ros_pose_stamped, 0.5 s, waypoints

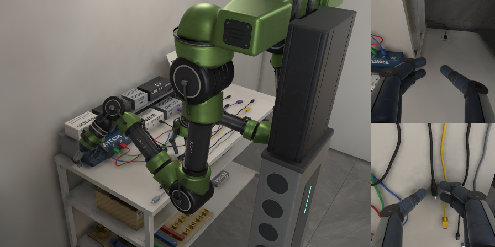R 405 -149 808, 0 8 -100, -100 0 0, 21, tips 0 -19 146, 12 18 147, -12 18 147. L 493 275 971, 43 -1 -90, 1 100 0, 24, tips 0 21 145, 12 -20 147, -12 -20 147. Base. Camera -386 951 1764, 49 -70 -51, -81 -59 3
right_pose: {position: {x: 0.4052, y: -0.1493, z: 0.8082}, orientation: {x: -0.705, y: 0.708, z: 0.027, w: 0.031}}
right_gripper: {position: 0.0208}
right_thumb: {thumb_x: 0.0000, thumb_y: -0.0195, thumb_z: 0.1458}
right_index: {index_x: 0.0115, index_y: 0.0185, index_z: 0.1466}
right_middle: {middle_x: -0.0115, middle_y: 0.0182, middle_z: 0.1469}
left_pose: {position: {x: 0.4927, y: 0.2753, z: 0.9713}, orientation: {x: 0.004, y: 0.976, z: -0.002, w: 0.219}}
left_gripper: {position: 0.0239}
left_thumb: {thumb_x: 0.0000, thumb_y: 0.0212, thumb_z: 0.1453}
left_index: {index_x: 0.0115, index_y: -0.0198, index_z: 0.1468}
left_middle: {middle_x: -0.0115, middle_y: -0.0198, middle_z: 0.1468}
base: {forward: 0.0000, left: 0.0000, turn_left: 0.000}

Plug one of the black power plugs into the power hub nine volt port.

right_pose: {position: {x: 0.4044, y: -0.1491, z: 0.7938}, orientation: {x: -0.706, y: 0.707, z: 0.029, w: 0.031}}
right_gripper: {position: 0.0000}
right_thumb: {thumb_x: 0.0000, thumb_y: -0.0091, thumb_z: 0.1449}
right_index: {index_x: 0.0115, index_y: 0.0118, index_z: 0.1465}
right_middle: {middle_x: -0.0115, middle_y: 0.0082, middle_z: 0.1460}
left_pose: {position: {x: 0.4926, y: 0.2752, z: 0.9713}, orientation: {x: 0.004, y: 0.976, z: -0.002, w: 0.220}}
left_gripper: {position: 0.0240}
left_thumb: {thumb_x: 0.0000, thumb_y: 0.0208, thumb_z: 0.1453}
left_index: {index_x: 0.0115, index_y: -0.0201, index_z: 0.1469}
left_middle: {middle_x: -0.0115, middle_y: -0.0201, middle_z: 0.1469}
base: {forward: 0.0001, left: 0.0000, turn_left: 0.000}
